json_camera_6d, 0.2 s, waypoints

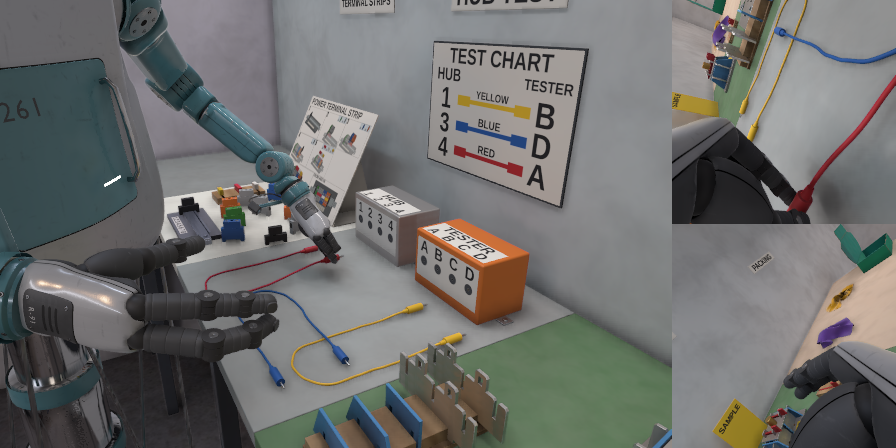R -91 41 399, 78 -16 61, 62 38 -69, 96, tips 15 -12 123, 21 106 124, 4 106 125. L -12 68 1070, 40 75 53, -47 -33 82, 1, tips 15 -35 125, 16 -59 126, 6 -44 70. Base. Camera 512, -2 -92 -38
{"right": {"position": [-0.091, 0.041, 0.399], "rotation": [0.127, -0.911, -0.393, 0.618, 0.383, -0.687], "gripper": 0.096, "thumb": [0.015, -0.012, 0.123], "index": [0.021, 0.106, 0.124], "middle": [0.004, 0.106, 0.125]}, "left": {"position": [-0.012, 0.068, 1.070], "rotation": [-0.783, 0.581, -0.221, -0.474, -0.327, 0.818], "gripper": 0.001, "thumb": [0.015, -0.035, 0.125], "index": [0.016, -0.059, 0.126], "middle": [0.006, -0.044, 0.070]}, "base": [0.000, 0.000, 0.000]}

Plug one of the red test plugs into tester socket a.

{"right": {"position": [-0.091, 0.042, 0.399], "rotation": [0.128, -0.911, -0.393, 0.618, 0.383, -0.687], "gripper": 0.096, "thumb": [0.015, -0.012, 0.123], "index": [0.021, 0.106, 0.124], "middle": [0.004, 0.106, 0.125]}, "left": {"position": [-0.013, 0.065, 1.069], "rotation": [-0.783, 0.581, -0.221, -0.474, -0.328, 0.817], "gripper": 0.001, "thumb": [0.016, -0.045, 0.122], "index": [0.017, -0.050, 0.123], "middle": [0.006, -0.044, 0.067]}, "base": [0.000, 0.000, 0.000]}
